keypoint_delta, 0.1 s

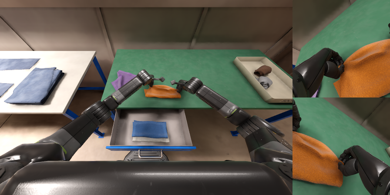R 239 580 463, -8 100 5, 20 -4 98, 1, tips 17 46 118, 21 62 123, 4 62 122, -13 65 121, -27 67 109. L 41 580 513, 11 99 2, -16 4 -99, 3, tips 18 -46 117, 20 -63 123, 4 -66 123, -13 -69 121, -28 -70 109. Base. Head 0 54. Camera 1415, 0 82 57, 100 0 0

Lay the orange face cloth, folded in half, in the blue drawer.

R499502498500500504499500495t500504500i499493499m500498500r500497500l500495500 L499503497500500504499501495t499501502i500505499m500504501r500506500l501506500 B500500500
